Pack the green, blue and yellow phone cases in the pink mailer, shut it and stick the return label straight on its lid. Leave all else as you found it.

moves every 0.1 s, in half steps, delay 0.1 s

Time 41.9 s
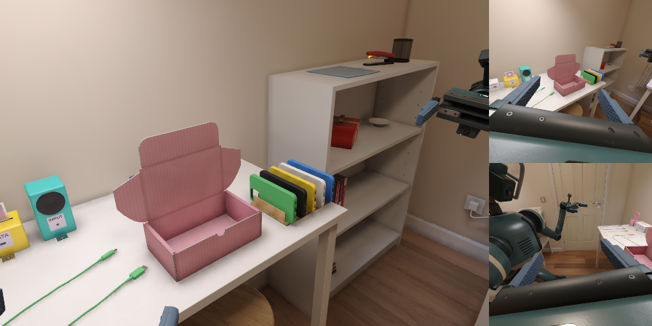C524 R583544370431511429428487568110e655599381 L470546289500507600599515499110e498611223

hold
B504501499
B515502495
B530503489
B543504485
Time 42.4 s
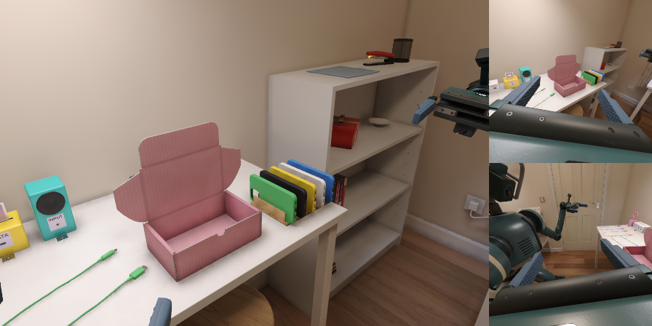C524 R581544372430511430429487569110e654599382 L467546293501507600599516498110e496611225

B552505482
B558506480
B559506479
B556506480
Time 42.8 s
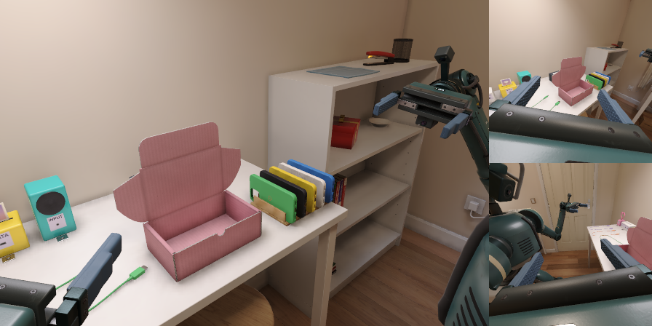C524 R566544390426511434433487573110e640599396 L448546318507507600598515492110e471611250

B548505483
B537504487
B524503492
hold
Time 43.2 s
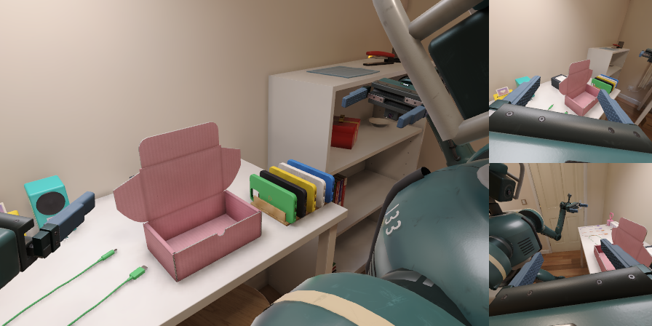C524 R558545402423511437436488576110e632599403 L437546335511507599598515488110e459611264

hold
hold
hold
hold
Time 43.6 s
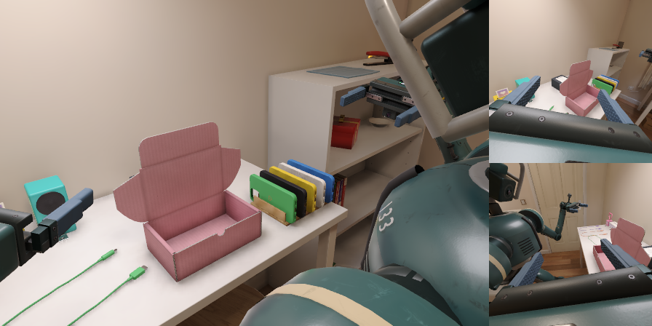C524 R558544402423511437436487576110e631599404 L437546335511507599598515488110e457611266

hold
R476522514497520485490 L507522516485510506487
R453544526493542471480 L516544534470522512473
R446554531492550465500 L518552538463526514500
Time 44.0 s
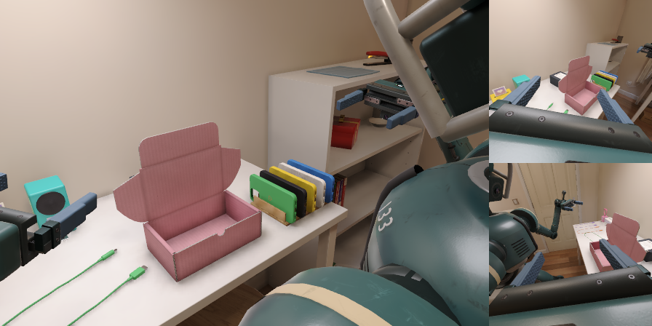C524 R554548404418516445444493582101e633598404 L438549338516515598597517482105e456610265

R447554534494550467483 L518554535463526514470
R449554534494550467500 L519552534464526512500
R449554534492550465488 L518552535464524512475
R451554532492550465500e530426517 L516552534463524514500
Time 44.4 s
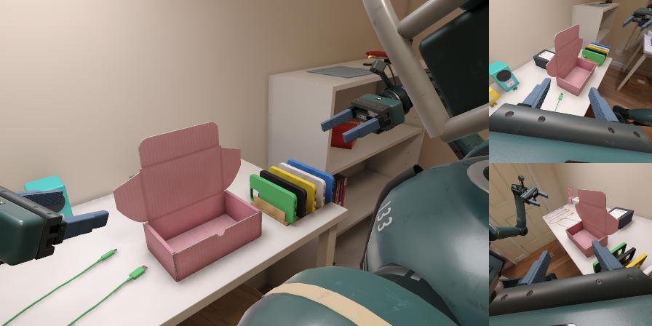C524 R543560411410537476478509597075e642592402 L442561346532543585589518458069e449601265

R453554532492550465488e509428528 L515550533463526514479
R457554534492552465500e471458538 L515548533463526514500e468446523
R458554536492552468488e434492547 L515550533464526512482e469438519
R458554533492552468500e406512549 L513550531464524512500e474442528
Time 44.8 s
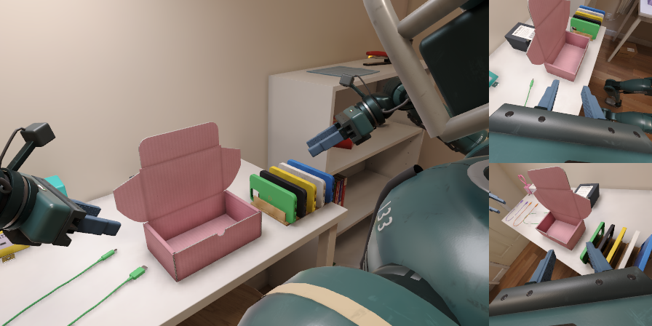C524 R533572418420559506518515597054e643579408 L445572353540567562577512437039e442591270

R459554531492550465488 L514546530466524513490e480448540
R460552530492550465500 L511538524473520511500e487458535
R462550528492550465489 L507528516481514508500e491468526
R461550525492550465500 L504514508489506504500
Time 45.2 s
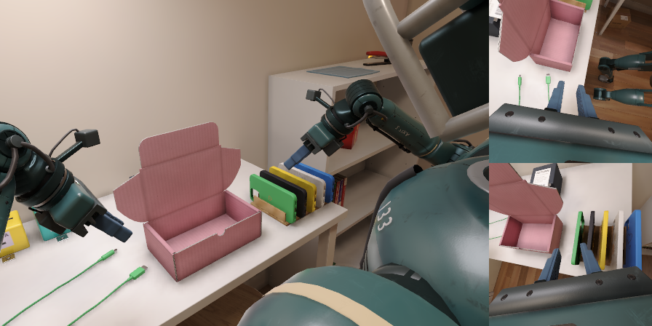C524 R523585425448580530560509580029e614582419 L448581359542583536564501423024e437578279

R465548523492546468500e402480516
R479528514498530480500e446478510 L500500500500500500500
Re483488505
R501502498
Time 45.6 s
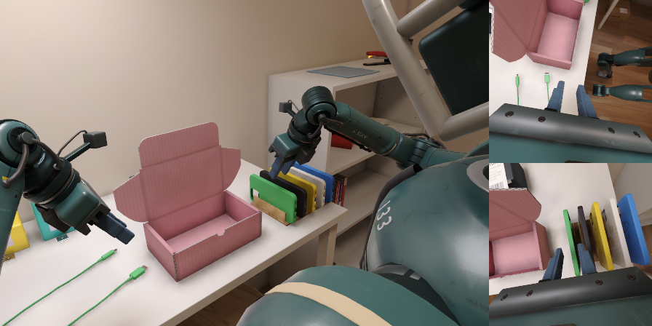C524 R518591429469587538577499564028e601579421 L448582360542584534564500423024e437578280

hold
hold
hold
R492524509
R485548519
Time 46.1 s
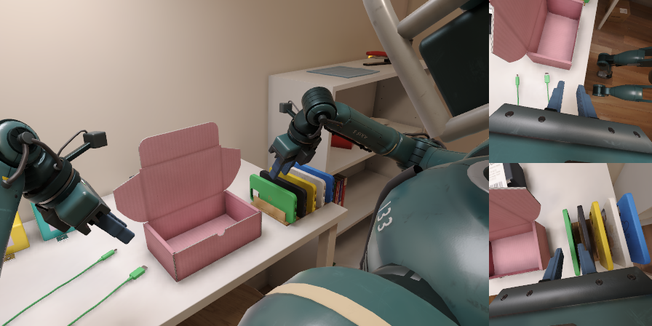C524 R518591428469587538577500564028e601579422 L448582360542584534564500423024e437578280

R481558523 L500500500
R482554522500500500479
R489536514
R495516506
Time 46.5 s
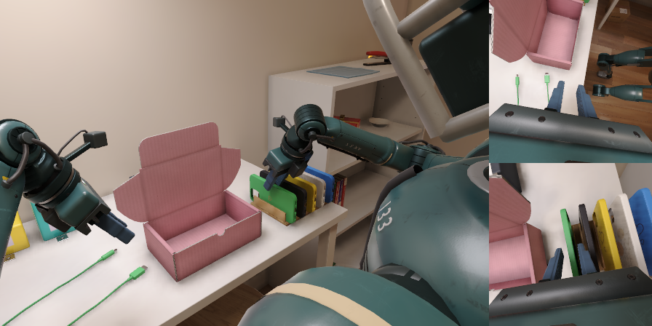C524 R515602433469587538577500564026e601583420 L448582360542584534564500423024e437578280

hold
hold
hold
R500502500499500502497
R500502500499500502497
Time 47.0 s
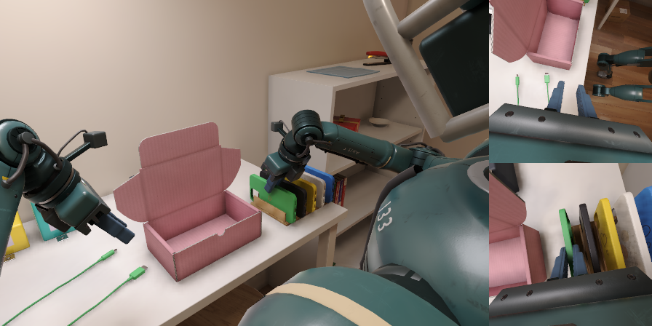C524 R514604434469587538577500564010e601584420 L448582360542584534564500423024e437578280

R500502500500500500497
R498502499500500500497
R500502500500500500497
R501480498500500500497
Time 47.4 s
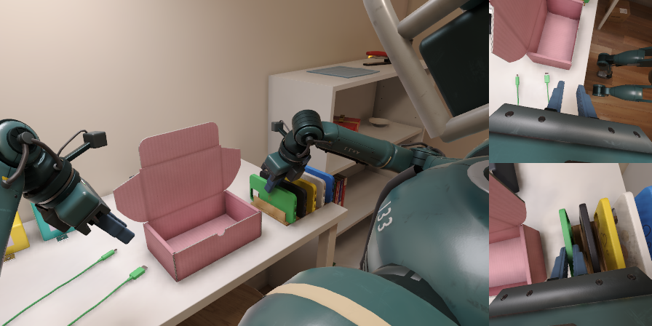C524 R514604434469587537577500564010e601584420 L448582360542584534564500423024e437578280

R505442494500500500497
R510412485500500500497
R519402474500498500497e492436516
R515414466501490498497e506424518
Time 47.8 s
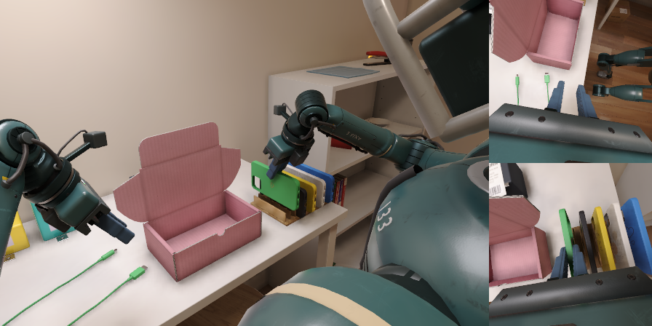C524 R516591431469587537577500564010e599579421 L448582360542584534564500423024e437578280

R501436464501476498497e504444511
R479462465503460500497e496472505
R460484467503446500497
R448498468503436500497
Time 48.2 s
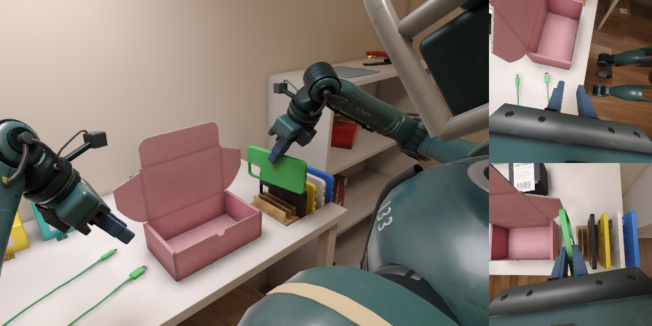C524 R514579424462587531561498579010e600567424 L448582360542584534564500423024e437578280

R445502466504432501497
R447504464504432501497
R448504466504432501497
R448504466504432501497
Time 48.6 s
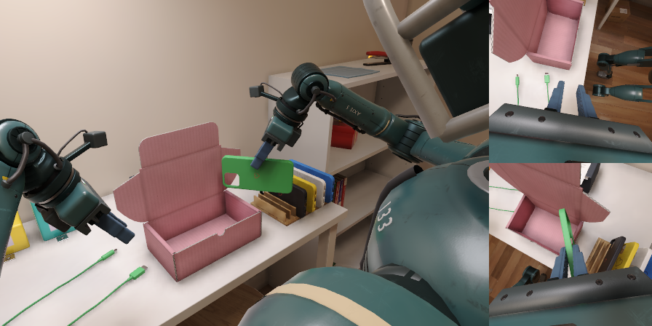C524 R502579416451587510514496599010e595568424 L448582360542584534564500423024e437578280

R451504465504432501497
R451502465504432501497
R451504465504434501497
R448508468509440502497
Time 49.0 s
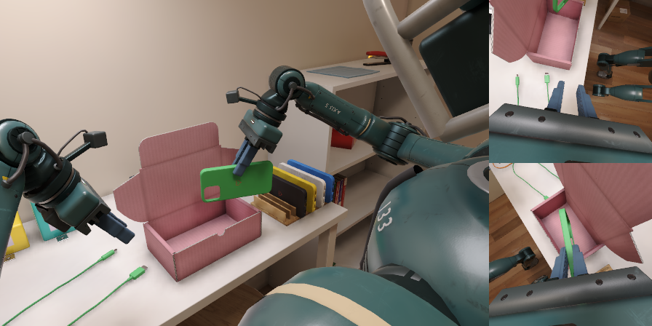C524 R490580408453587485458493591010e582569422 L448582360542584534564500423024e437578280

R443514472513452506497
R434522477517468511497
R425530485520484516497
R438528491517496514500
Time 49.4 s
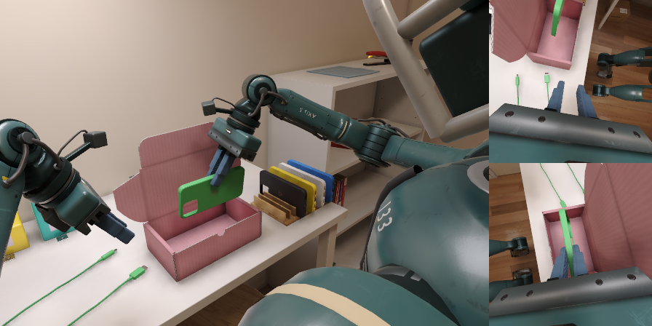C524 R478584403453586481438482576010e573569419 L448582360542584534564500423024e437578280

R470514496509500508500
R493502499503502503497
R502500501502502501497
hold
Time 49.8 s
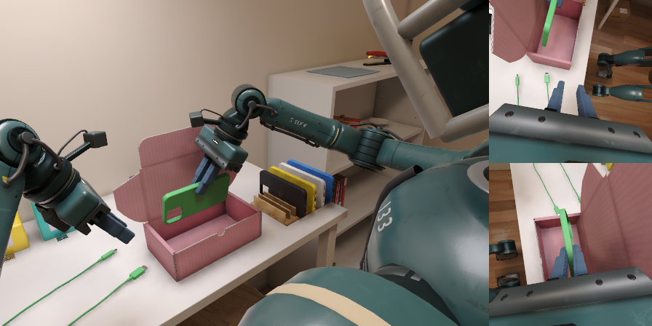C524 R472587402448585487438474574010e569570417 L448582360542584534564500423024e437578280

R502500501500500500497
R497514503503500503497
R492540509511500509497
R490562512516500513497
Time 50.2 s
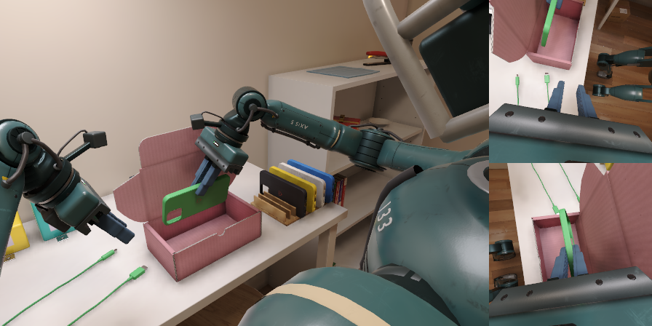C524 R472589403447584489439471574010e570571417 L448582360542584534564500423024e437578280

R490566515516500515497
R491560514514500514497
R492552509514502511497
R494538508509502508503
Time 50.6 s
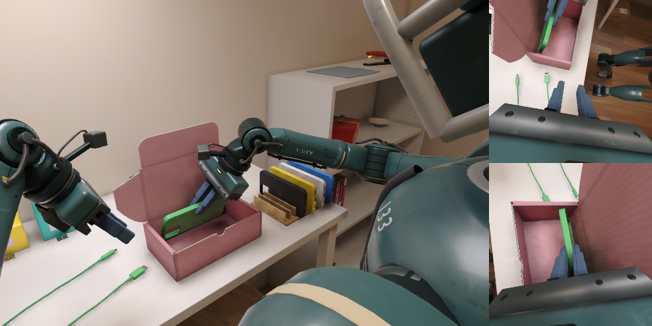C524 R470603406438579498442457569010e575579417 L448582360542584534564500423024e437578280

R497516503505500504500
R503506500503500500509
R505510494504504495500
R509516489505506491505
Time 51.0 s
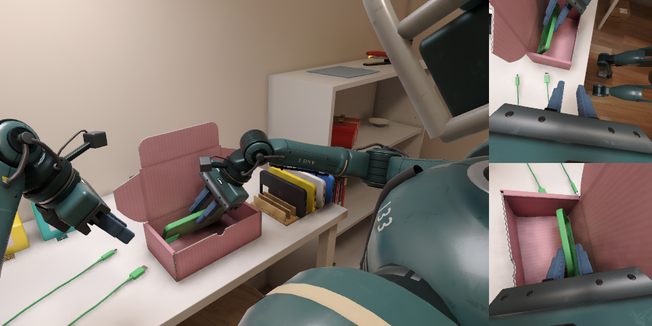C524 R469607406437578502444453568021e576582417 L448582360542584534564500423024e437578280

R510520485504506485500
R514524483502506481505
R514526483501508477500
R514528483499508476503
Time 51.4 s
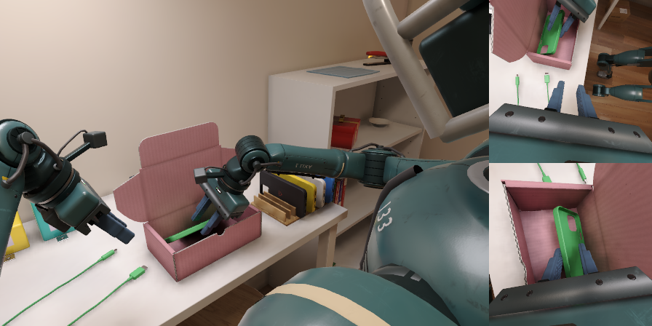C524 R472612403447584507442458570031e574582416 L448582360542584534564500423024e437578280

R513530484500508474500
R509524489501506480500
hold
hold
